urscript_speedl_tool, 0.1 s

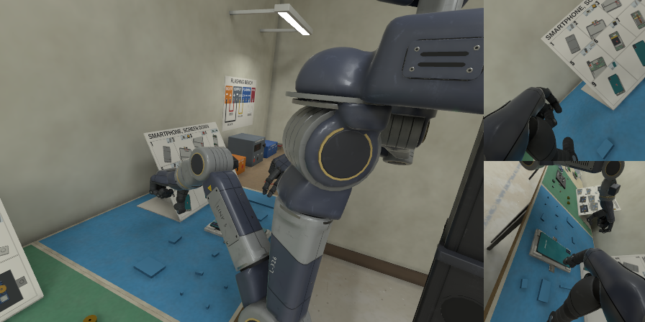R 150 321 796, -24 96 15, -72 -7 -69, 96, tips 15 -13 122, 24 103 125, 7 106 125, -10 40 66, -22 39 60. L -165 312 622, -23 95 23, 69 32 -64, 27, tips 16 -17 106, 16 -77 107, 6 -43 74, -10 -40 66, -22 -39 59. Base. Camera 434, 2 28 96, 100 -8 0

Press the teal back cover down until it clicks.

speedl(in_tool([0.001, -0.164, -0.036, 0.11, -0.09, 0.36]), a=5) # right
rq_move(0) # right
set_thumb([0.000, 0.000, 0.000]) # right
set_index([0.000, 0.000, 0.000]) # right
set_middle([0.000, 0.000, 0.000]) # right
set_ring([0.000, 0.000, 0.000]) # right
set_little([0.000, 0.000, 0.000]) # right
speedl(in_tool([0.000, 0.000, 0.000, 0.00, 0.00, 0.00]), a=5) # left
rq_move(180) # left
set_thumb([0.000, 0.000, 0.000]) # left
set_index([0.000, 0.000, 0.000]) # left
set_middle([0.000, 0.000, 0.000]) # left
set_ring([0.000, 0.000, 0.000]) # left
set_little([0.000, 0.000, 0.000]) # left
set_base([0.000, 0.000, 0.00])
